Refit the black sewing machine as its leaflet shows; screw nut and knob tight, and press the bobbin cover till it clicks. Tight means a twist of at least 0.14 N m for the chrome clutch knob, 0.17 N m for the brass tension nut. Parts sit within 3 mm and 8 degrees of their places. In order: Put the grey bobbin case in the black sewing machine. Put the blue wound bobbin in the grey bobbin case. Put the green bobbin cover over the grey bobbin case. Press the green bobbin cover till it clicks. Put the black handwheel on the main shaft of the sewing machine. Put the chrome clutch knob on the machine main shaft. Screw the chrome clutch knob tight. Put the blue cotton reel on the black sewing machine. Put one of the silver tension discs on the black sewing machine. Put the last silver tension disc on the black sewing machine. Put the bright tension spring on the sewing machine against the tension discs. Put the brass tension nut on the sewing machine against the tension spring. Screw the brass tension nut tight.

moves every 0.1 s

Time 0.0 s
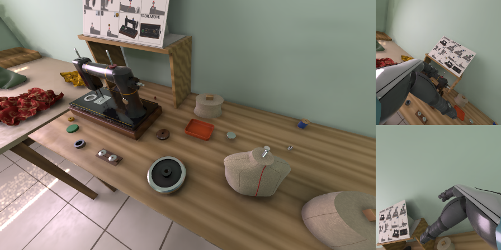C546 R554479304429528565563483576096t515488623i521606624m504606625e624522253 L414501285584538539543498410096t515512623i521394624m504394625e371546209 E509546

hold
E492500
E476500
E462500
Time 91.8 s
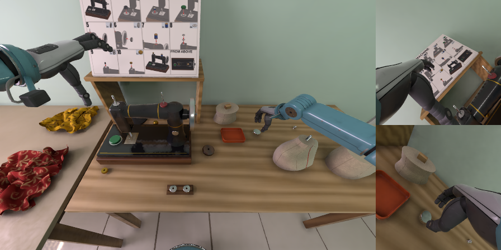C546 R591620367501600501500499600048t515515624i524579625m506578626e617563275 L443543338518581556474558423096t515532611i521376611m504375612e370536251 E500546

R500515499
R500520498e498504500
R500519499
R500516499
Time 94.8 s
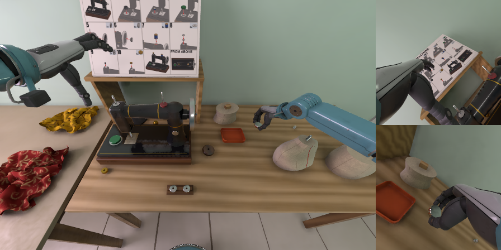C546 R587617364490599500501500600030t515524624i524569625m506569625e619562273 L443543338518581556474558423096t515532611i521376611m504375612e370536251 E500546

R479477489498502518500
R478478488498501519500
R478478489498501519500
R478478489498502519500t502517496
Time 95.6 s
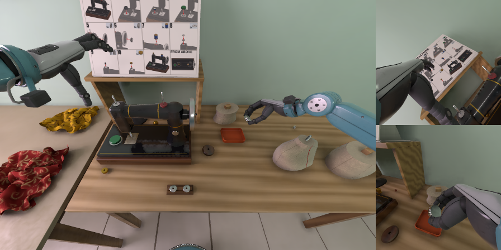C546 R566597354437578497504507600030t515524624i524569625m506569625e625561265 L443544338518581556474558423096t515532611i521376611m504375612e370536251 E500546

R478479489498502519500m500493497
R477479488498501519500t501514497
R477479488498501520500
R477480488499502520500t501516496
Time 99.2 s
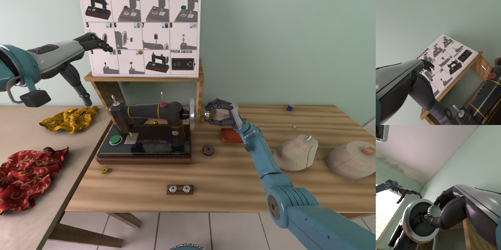C546 R520584346400500500500403526030t516524624i524569625m506568625e568600274 L443544338518581556474558423096t515532611i521376611m504375612e370536251 E500546

R484501500
hold
R500500500
hold
hold
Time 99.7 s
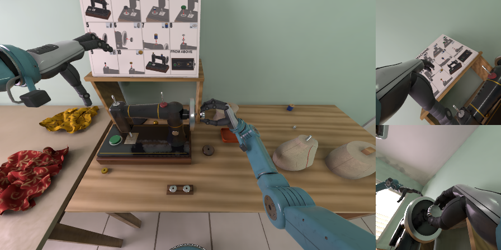C546 R517584346400501500499403526030t516524624i524569625m506568625e566600274 L443544338518581556474558423096t515532611i521376611m504375612e370536251 E500546

R496499500
R492498499
R491499499
R494500500
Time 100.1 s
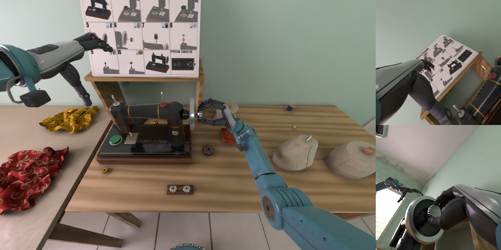C546 R515584346400501500499403526030t516524624i524569625m506568625e565601274 L443544338518581556474558423096t515532611i521376611m504375612e370536251 E500546

R496500500
R496500500
R494500500
R493500500
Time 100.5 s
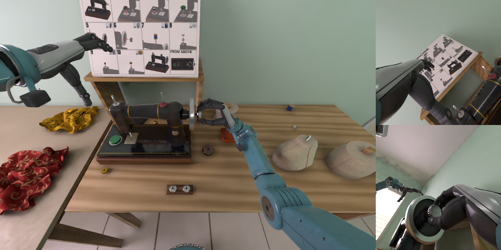C546 R514584346400501500499403526030t516524624i524569625m506568625e564601274 L443543338518581556474558423096t515532611i521376611m504375612e370536251 E500546

hold
hold
Rt500517496m500493498
hold
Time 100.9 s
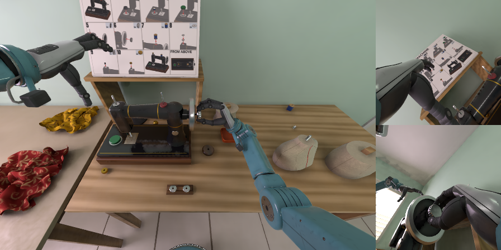C546 R513584346400501500499403526030t516524624i524569625m506568625e564601274 L443543338518581556474558423096t515532611i521376611m504375612e370536251 E500546

hold
R497500500
R499499500e503500500
R499499499e503500500
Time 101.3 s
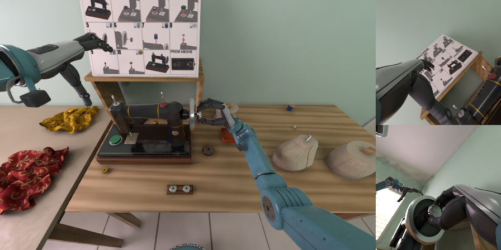C546 R514584346400501500499403526030t516523624i524569625m506568625e565601274 L443544338518581556474558423096t515532611i521376611m504375612e370536251 E500546

R498500499e501500499
hold
R498501499
hold
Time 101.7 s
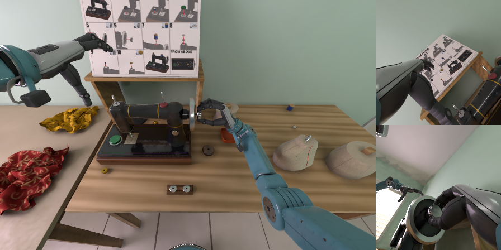C546 R514584346400501500499403526030t515524624i524569625m506568625e565601273 L443544338518581556474558423096t515532611i521376611m504375612e370536251 E500546

R498502500
hold
R500500501
hold
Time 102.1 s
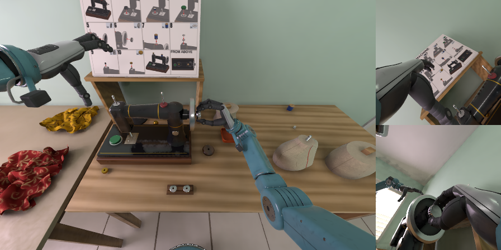C546 R513584346400501500499403526030t515524624i524569625m506568625e565600274 L443544338518581556474558423096t515532611i521376611m504375612e370536251 E500546

R500499502
Rt501516496i499493499m500494498
hold
R500498500
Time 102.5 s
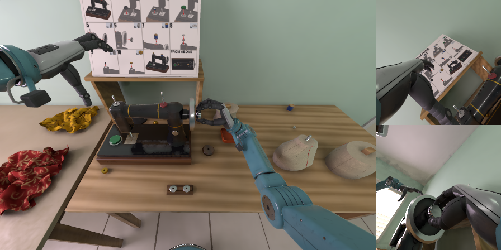C546 R513584347400501500499403526030t515523624i524569625m506568625e565600274 L443544338518581556474558423096t515532611i521376611m504375612e370536251 E500546

Rt501515497
R500498499i499494499
Rt502515497
Rt502515497i499495499m500495499
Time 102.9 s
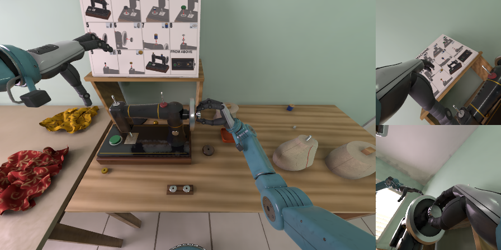C546 R513584346400501500499403526030t514522624i524568625m506568625e565600274 L443544338518581556474558423096t515532611i521376611m504375612e370536251 E500546

R500500500t502514497i499496499m500496499
R500501500t502513497
hold
R500500500
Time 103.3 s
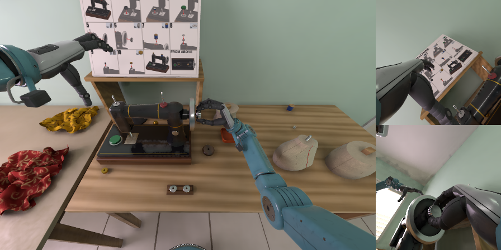C546 R513584346400501500499403526030t515523624i524569626m506568625e565600274 L443544338518581556474558423096t515532611i521376611m504375612e370536251 E500546

hold
hold
R498500500
R496500500t501514497i499494499m500495498
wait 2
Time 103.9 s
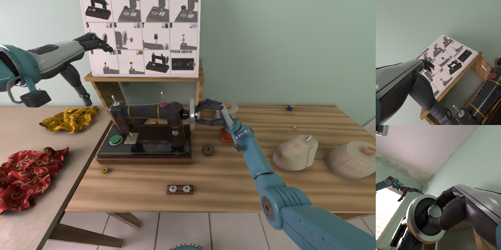C546 R512584346400501500499403526030t515522624i524568625m506568625e564600274 L443544338518581556474558423096t515532611i521376611m504375612e370536251 E500546

hold
R499500500479500500500t502520495i499493498m500494498
R499500500457500500500t502521495i499492498m500493498
R500499500448501500500t502521494e529522459
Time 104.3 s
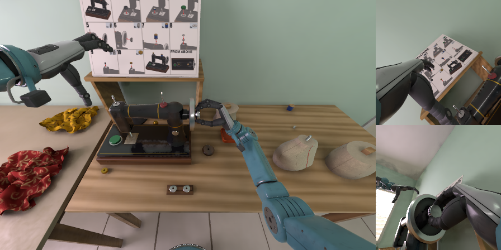C546 R512584346400501500499415553030t515523624i524568625m506567625e567605266 L443544338518581556474558423096t515532611i521376611m504375612e370536251 E500546

R500499500448501500500
R500498500452501501500e561492487
R499498500457500501500
R499498500461500501500
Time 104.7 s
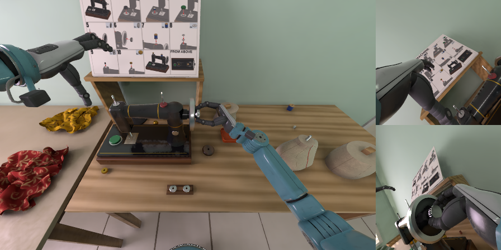C546 R512584346400501500499468595029t513523624i524568625m506568625e590603260 L443543338518581556474559423096t515532611i521376611m504375612e370536251 E500546

R499498500468500501500e560446526
R499498500475500501500
R498498500478500500500t506520495m500492497
R498498500478500500500
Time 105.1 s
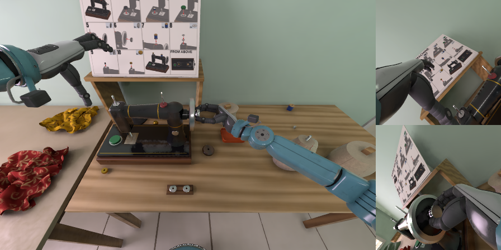C546 R512584346400500500500508600029t513524624i524568625m506568625e610580271 L443544338518581556474558423096t515532611i521376611m504375612e370536251 E500546

R499499500477500500500
R499498500474499500500t506521494m500491497
R499498501471499499500i498491497
R499498501469499499500i498490497
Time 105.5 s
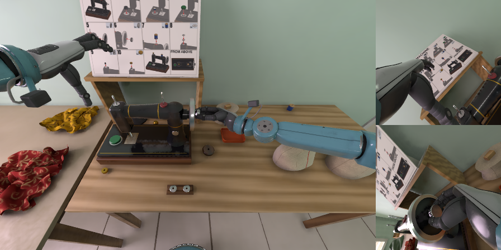C546 R512584346400500500500544590029t514524624i524569625m506569625e614554281 L443544338518581556474558423096t515532611i521376611m504375612e370536251 E500546

R499498501462500499500
R499498501453500500500e485452515
R499498502448500500500e485475512
R500498502446499499500e485499512
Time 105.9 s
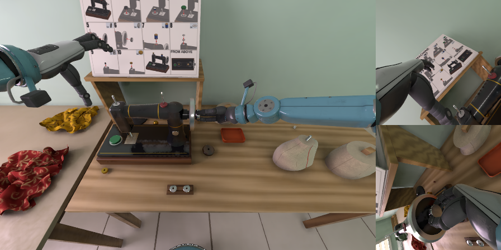C546 R512584346400499501500589546029t515525624i524569625m506569625e609536287 L443544338518581556474559423096t515532611i521376611m504375612e370536251 E500546

R500498502445499499500e481514514
R499499502445500500500e475524517
R500499502446500500500e469531517
R500499502446500501500e461536518
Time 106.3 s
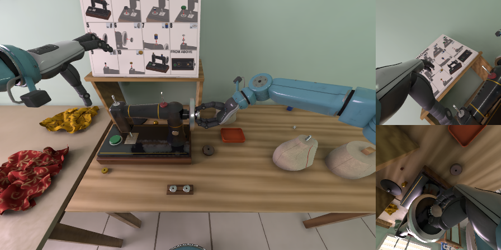C546 R512584346400501501501598479029t515525624i524570625m506569625e600545294 L443544338518581556474559423096t515532611i521376611m504375612e370536251 E500546

R500499502447500501500e453536517
R500500501449501501500e448533515
R500500501460501501500t504518495i498488497m500489497
R500501500479500501500
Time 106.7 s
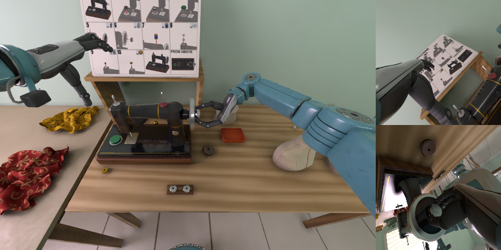C546 R512584346400502500501554416029t517526624i524571625m506569625e581556300 L443544338518581556474558423096t515532611i521376611m504375612e370536251 E500546

hold
hold
Rt500519495m500491497
Rt500514497i499491498m500493498
R500501501501501501500t500505499i500497499m500498499
